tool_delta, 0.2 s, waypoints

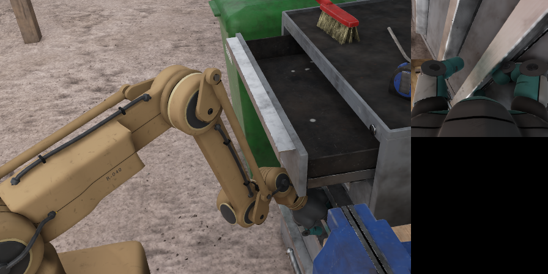R 240 835 798, 67 74 9, 73 -68 10, 51, tips 0 -40 119, 29 17 94, -29 17 94. Camera 912, -5 57 82, 100 9 0

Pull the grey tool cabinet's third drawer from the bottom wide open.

R499494512503500500501t500500500i501501502m499501503
